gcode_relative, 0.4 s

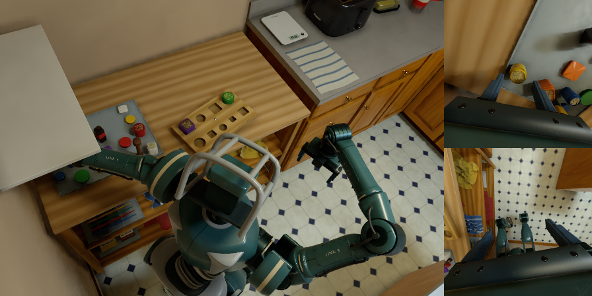R 386 -123 291, 1 0 -100, 0 -100 0, 110. L -53 797 85, 1 1 -100, -9 -100 -1, 59. Base. Camera -302 -172 1299, 45 28 -85, 65 -75 10

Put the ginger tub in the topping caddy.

T2 G91 G1 X0.8 Y0.0 Z-13.0 A0.0 B0.0 C0.0 S54.9
